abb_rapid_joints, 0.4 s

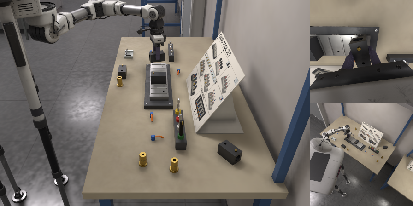R joints -39 90 85 100 89 95 132, 749 -94 966, 0 0 -100, 21 98 0, 40. Torso joints 675. Base. Camera 159 -1310 1610, 35 74 -57, 90 -43 0
MoveAbsJ [-39.3,90.4,85.3,99.7,88.9,94.7,131.5], vmax, fine, tool0;
g_MoveTo 39.9;
Set_torso [674.6];
Set_base [0.0,0.0,0.0];

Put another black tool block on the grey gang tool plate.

MoveAbsJ [-37.4,89.8,86.6,99.3,90.2,93.7,143.0], vmax, fine, tool0;
g_MoveTo 29.9;
Set_base [0.2,0.0,0.0];
